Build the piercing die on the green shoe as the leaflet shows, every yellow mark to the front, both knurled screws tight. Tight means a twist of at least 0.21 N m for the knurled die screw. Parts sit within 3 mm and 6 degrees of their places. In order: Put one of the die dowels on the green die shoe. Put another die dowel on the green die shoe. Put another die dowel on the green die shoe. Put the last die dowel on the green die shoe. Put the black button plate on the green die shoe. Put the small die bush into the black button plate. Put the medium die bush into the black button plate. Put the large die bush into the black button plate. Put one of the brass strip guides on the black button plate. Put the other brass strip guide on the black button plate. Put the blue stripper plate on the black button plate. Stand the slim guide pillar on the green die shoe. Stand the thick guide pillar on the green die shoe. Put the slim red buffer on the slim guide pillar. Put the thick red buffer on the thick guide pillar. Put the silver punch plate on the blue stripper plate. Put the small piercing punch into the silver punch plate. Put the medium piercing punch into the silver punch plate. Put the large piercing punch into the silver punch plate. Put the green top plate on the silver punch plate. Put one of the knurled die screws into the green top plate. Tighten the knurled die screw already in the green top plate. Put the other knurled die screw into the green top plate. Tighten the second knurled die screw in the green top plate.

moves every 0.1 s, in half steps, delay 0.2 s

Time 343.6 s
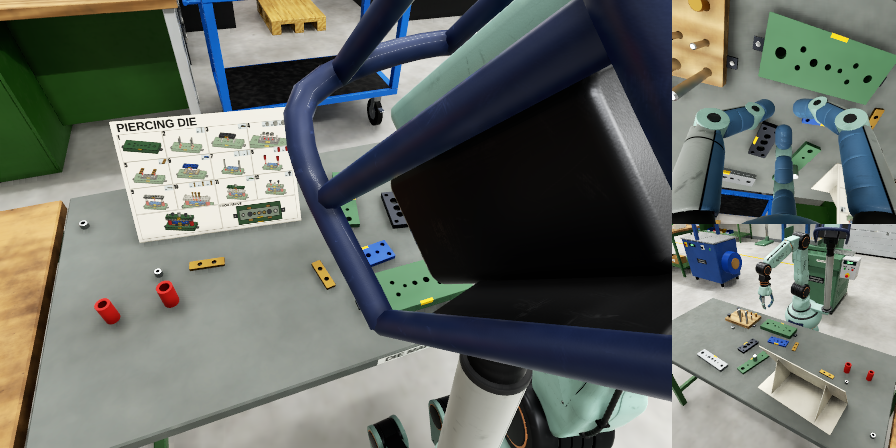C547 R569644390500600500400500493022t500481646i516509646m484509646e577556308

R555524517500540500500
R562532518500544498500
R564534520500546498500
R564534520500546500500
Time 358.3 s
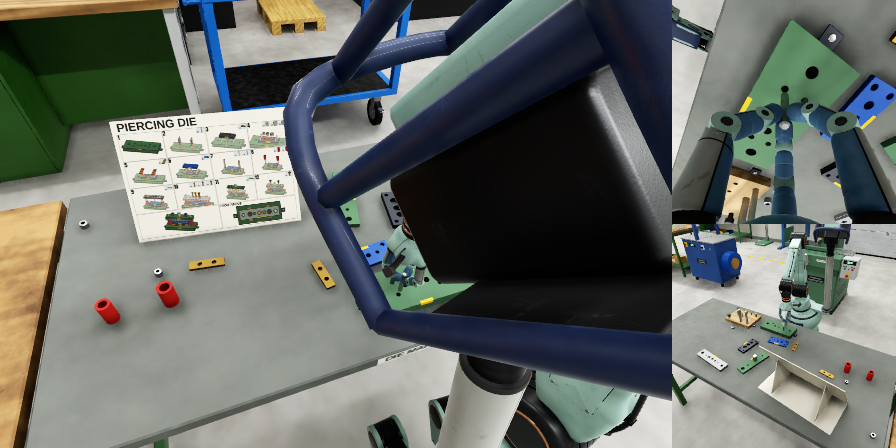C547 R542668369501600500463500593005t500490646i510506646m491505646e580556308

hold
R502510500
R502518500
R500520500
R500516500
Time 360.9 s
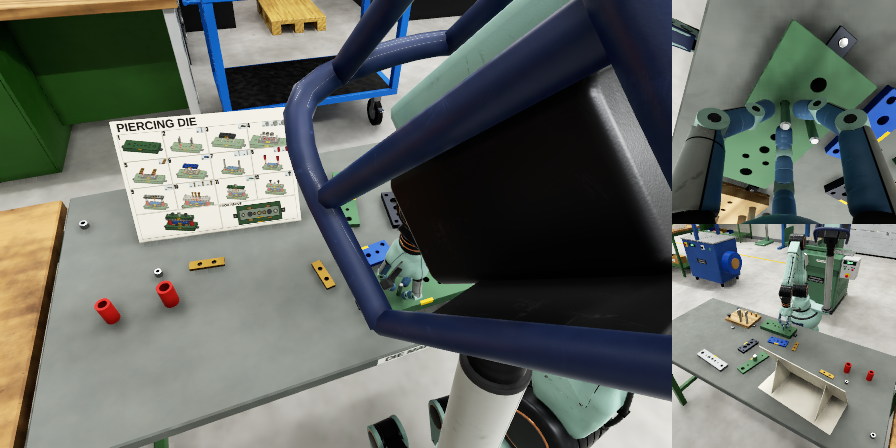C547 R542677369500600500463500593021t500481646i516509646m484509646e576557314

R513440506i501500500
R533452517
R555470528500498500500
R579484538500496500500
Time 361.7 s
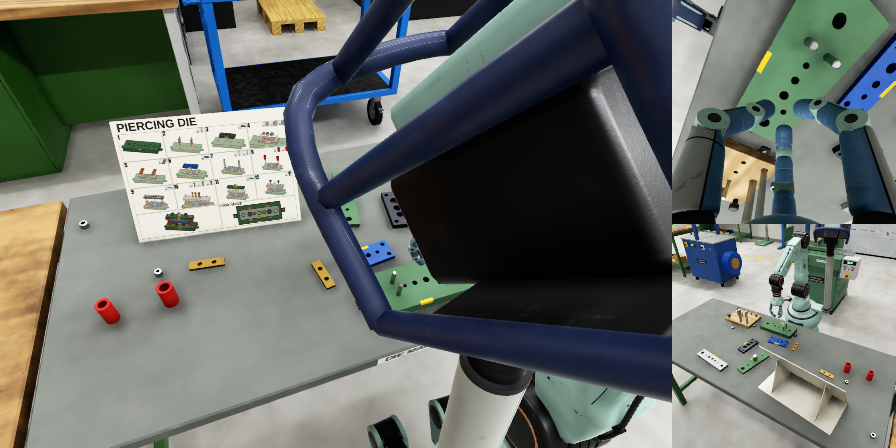C547 R559662377499600500461500592022t500481646i516510646m484509646e579555305

R610496551502496498500
R608496551501496496500
R608496551501494496500
R610496551
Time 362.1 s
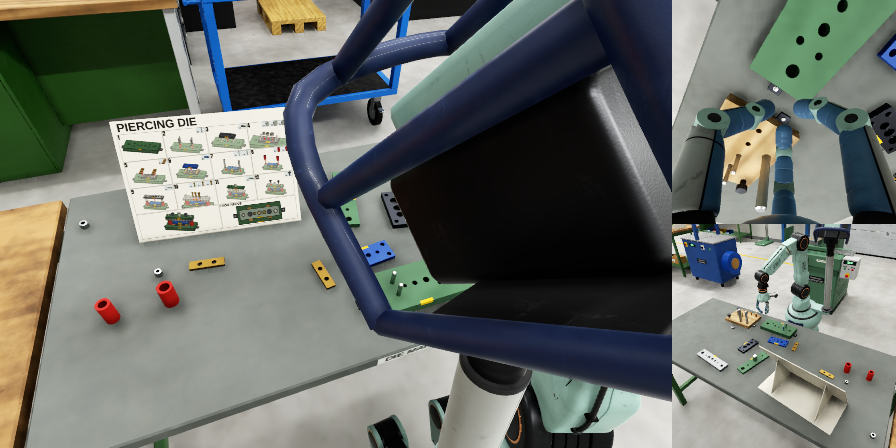C547 R583661388498600500457499590022t500481646i516510646m484509646e576556312

R610496551500496498500
R603496548500496498500
R596500545502496498500
R577514536501496496500
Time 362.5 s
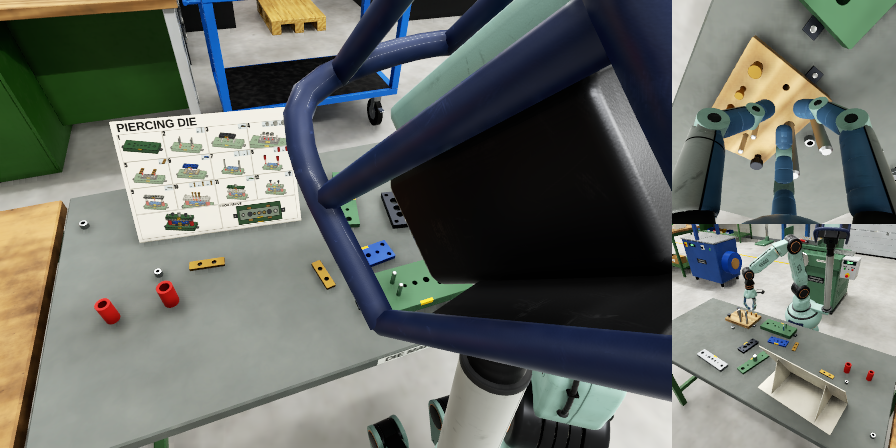C547 R606660399499600500454500589022t500481646i517510646m484509646e580560325

R557530529
R531540517500498498500
R513540508
R502524502
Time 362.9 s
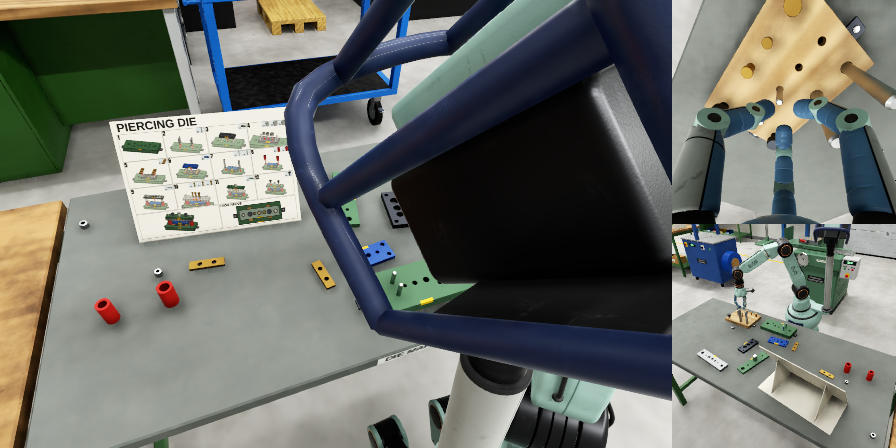C547 R623662407499600500452500588022t500481646i517510646m484509646e587564336

R500510500
hold
hold
R498518500
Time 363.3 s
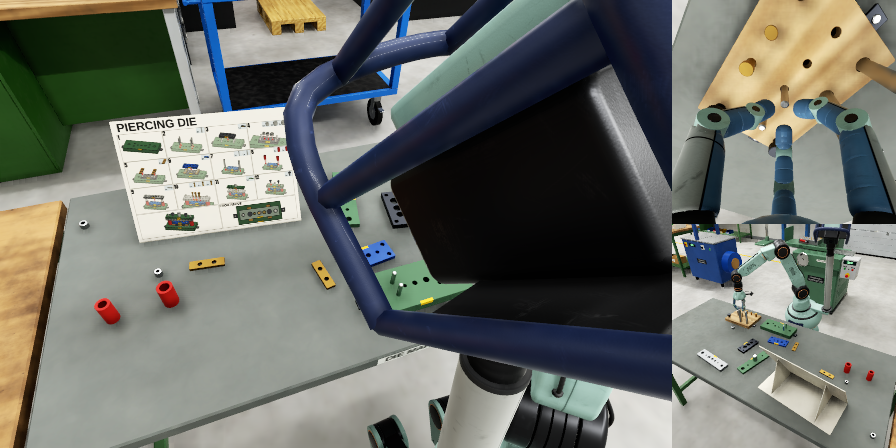C547 R625668408500600500451500587022t500481646i517510646m484509646e589566340

R498536500t500503500i497498500m503498500
R498542500t500502499i497498499m504498498
R500538500t500503500i497498500m502499500
R500522500502500500500t500502500i498499499m503498499
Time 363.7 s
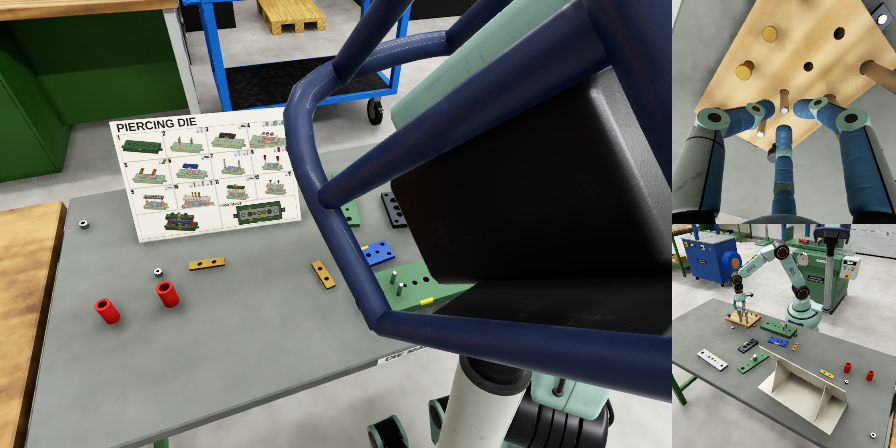C547 R625672408500600500451500587021t500482646i516509646m484509646e589567341

Rt500501501i499500501m500500501
Rt500501499i497498499m503498499
Rt500503501i498499501m502499501
Rt500504501i497498501m503498501
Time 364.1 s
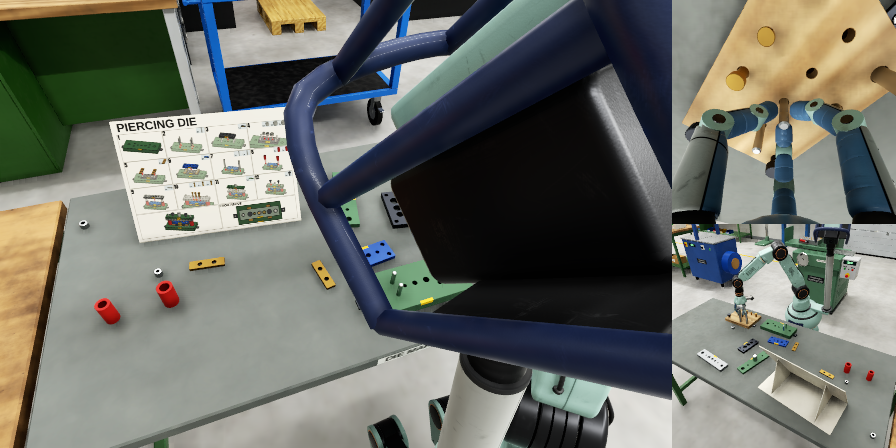C547 R625677408500600500451500587014t500485646i513508646m487507646e590568343

Rt500503501i497499501
Rt500505500i496498500m504498500
Rt500502499i499499499m501499499
Rt500504498i495497497m505497497
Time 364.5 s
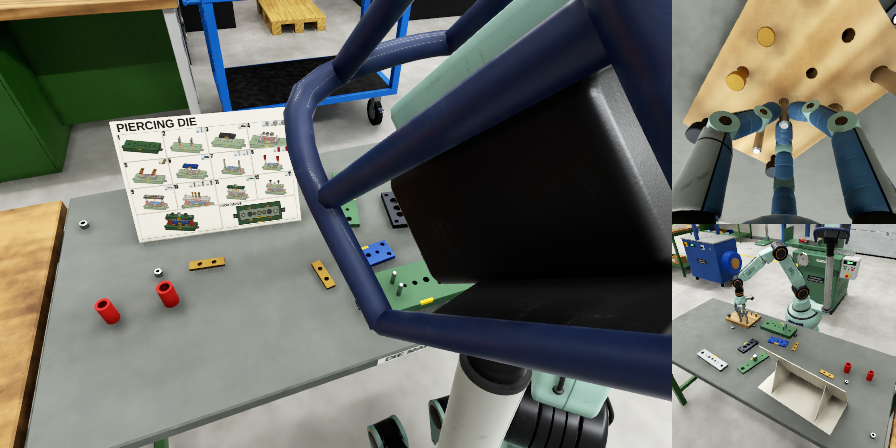C547 R625677408500600501451500587009t500488647i511506647m489506647e590568343

Rt500507496i491494494m509495494
Ri491495495m509495495
hold
hold
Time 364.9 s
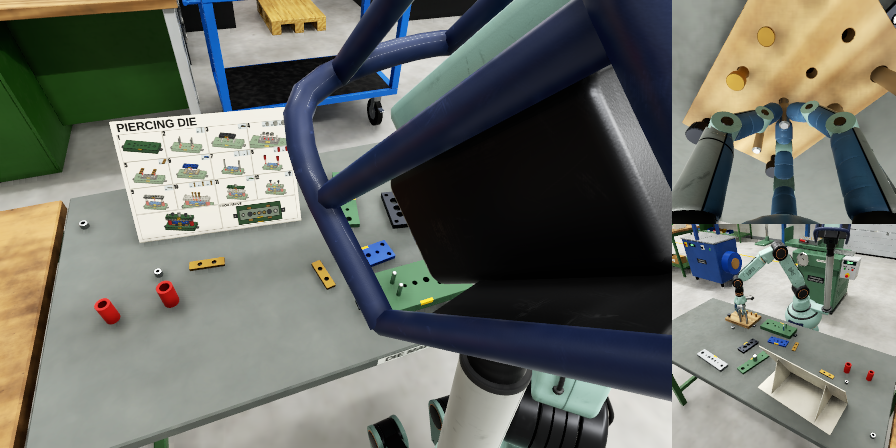C547 R625677408500600501451499587006t500489647i510506647m490506647e590568343

R500488500
R500476500
R500470500
R498468500
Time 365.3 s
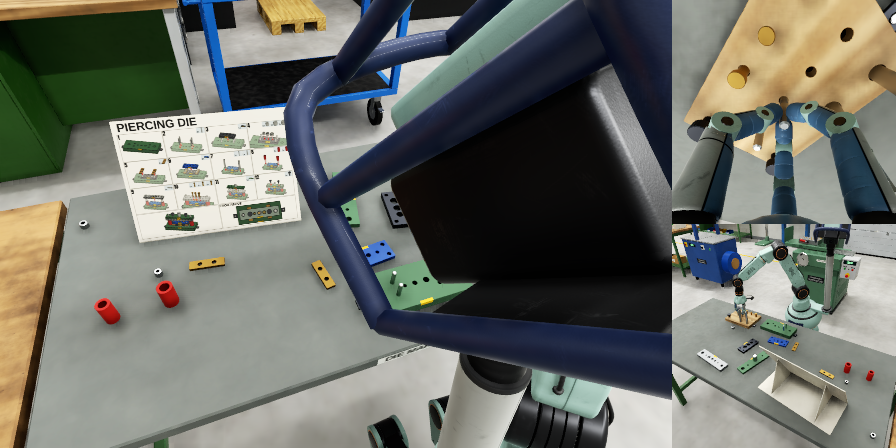C547 R625675408500600501451499587005t500490646i510506646m491505646e590567342

R493456497
R485444494
R463446486
R438456478
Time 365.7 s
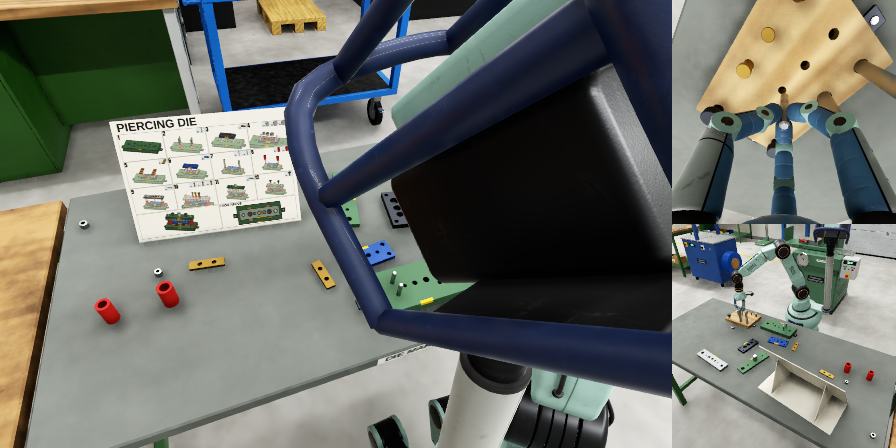C547 R624666407500600501451499587005t500490646i510506646m491505646e588565339

R420476470
R407494466498500500500
R397502462
R392504461
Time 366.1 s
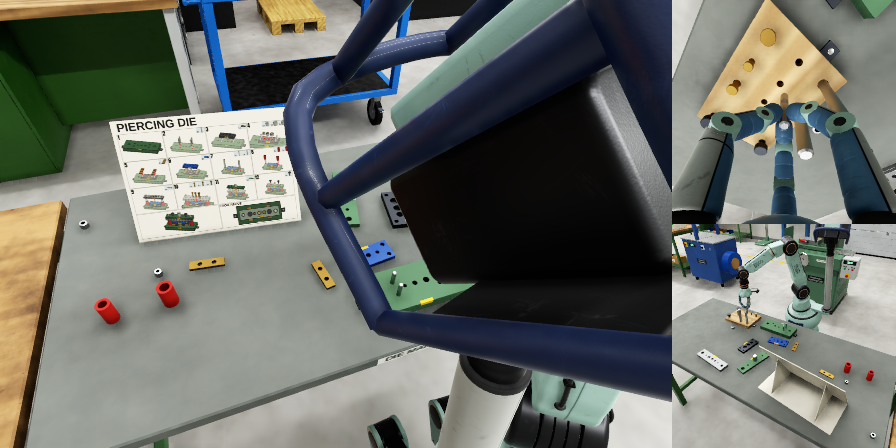C547 R612659403500600501451499587005t500490646i510506646m491505646e582561329

R392504461
R392504461
R397504462
R405506465
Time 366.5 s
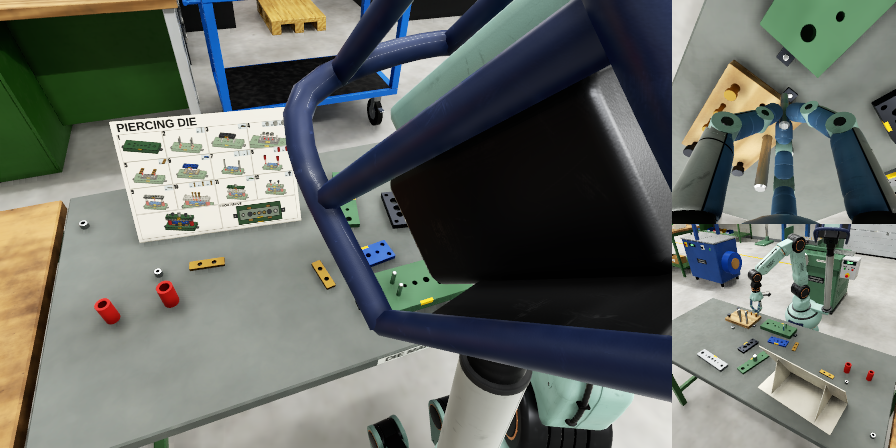C547 R586660394501600500451500587005t500490646i510506646m491505646e576558318

R423518472
R442530481
R466538489
R485538496
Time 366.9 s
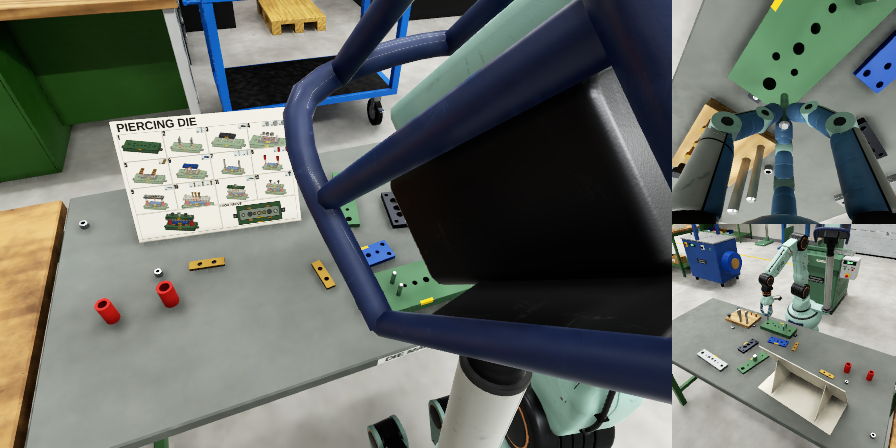C547 R567663387502600500451500587005t500490646i510506646m491505646e576556312

R496526499498500502500
hold
hold
hold
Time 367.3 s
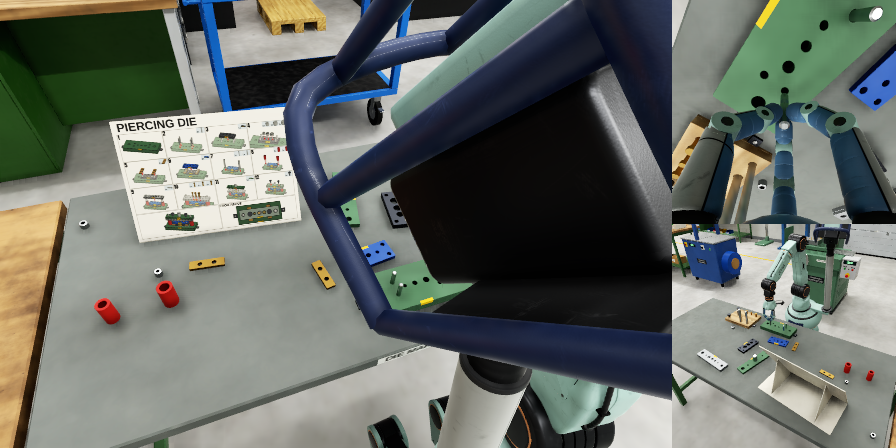C547 R564669386501600499451501587005t500490646i510506646m491505646e576557315

R500508500500500502500
R500514500498500502500
R500516500
R498516500
